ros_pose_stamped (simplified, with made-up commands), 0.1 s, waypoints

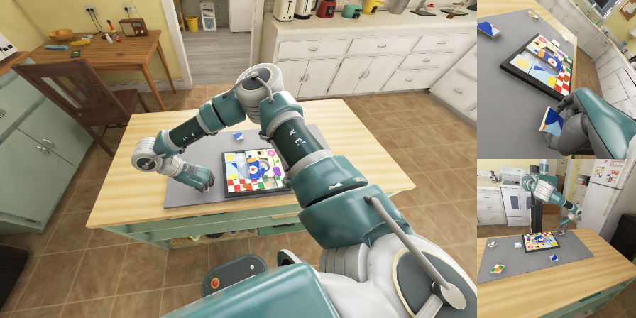R 417 9 47, -1 0 -100, -35 -94 0, 24, tips 15 20 124, 15 74 125, 6 44 68, -9 40 60, -21 40 55. Base. Camera 123 -25 574, 55 -20 -81, -33 -94 0
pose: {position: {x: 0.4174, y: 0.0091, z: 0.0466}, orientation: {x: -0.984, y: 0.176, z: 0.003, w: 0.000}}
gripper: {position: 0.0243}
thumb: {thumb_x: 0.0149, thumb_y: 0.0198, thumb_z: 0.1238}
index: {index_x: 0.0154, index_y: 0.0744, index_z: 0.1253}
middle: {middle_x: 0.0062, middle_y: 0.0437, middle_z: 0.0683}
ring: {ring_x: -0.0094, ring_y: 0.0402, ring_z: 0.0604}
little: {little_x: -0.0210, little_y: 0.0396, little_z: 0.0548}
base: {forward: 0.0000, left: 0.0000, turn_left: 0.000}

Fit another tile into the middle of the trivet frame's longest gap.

pose: {position: {x: 0.4295, y: -0.0123, z: 0.0590}, orientation: {x: -0.961, y: 0.278, z: 0.004, w: 0.001}}
gripper: {position: 0.0094}
thumb: {thumb_x: 0.0152, thumb_y: 0.0267, thumb_z: 0.1227}
index: {index_x: 0.0159, index_y: 0.0670, index_z: 0.1236}
middle: {middle_x: 0.0062, middle_y: 0.0437, middle_z: 0.0662}
ring: {ring_x: -0.0095, ring_y: 0.0403, ring_z: 0.0589}
little: {little_x: -0.0208, little_y: 0.0399, little_z: 0.0534}
base: {forward: 0.0004, left: -0.0001, turn_left: -0.001}
